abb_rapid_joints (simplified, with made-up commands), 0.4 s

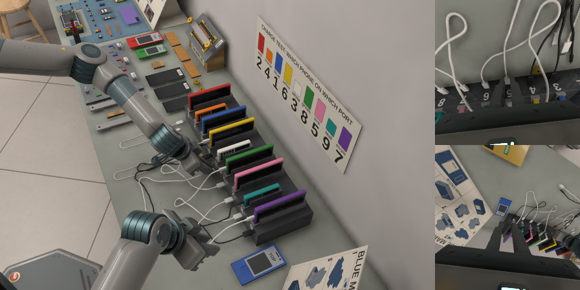R joints 59 74 -63 123 -116 64 -145, 592 -387 261, 51 15 -85, -27 96 1, 25. L joints 67 8 -98 73 -142 65 -98, 741 -24 36, 53 1 -85, -1 100 0, 15. Torso joints 843. Base. Camera 435 -801 1122, 26 60 -75, 92 -40 0
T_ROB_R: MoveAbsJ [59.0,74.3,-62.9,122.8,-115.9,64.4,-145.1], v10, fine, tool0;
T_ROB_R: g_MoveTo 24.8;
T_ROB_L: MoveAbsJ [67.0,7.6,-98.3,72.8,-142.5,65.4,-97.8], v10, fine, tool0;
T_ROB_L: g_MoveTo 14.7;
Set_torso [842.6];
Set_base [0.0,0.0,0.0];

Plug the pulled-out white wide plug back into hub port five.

T_ROB_R: MoveAbsJ [59.0,74.1,-63.0,122.6,-115.9,64.4,-145.3], v10, fine, tool0;
T_ROB_L: MoveAbsJ [67.0,7.2,-98.2,71.1,-142.5,64.3,-98.5], v20, fine, tool0;
T_ROB_L: g_MoveTo 0.0;
Set_base [0.1,0.0,0.0];
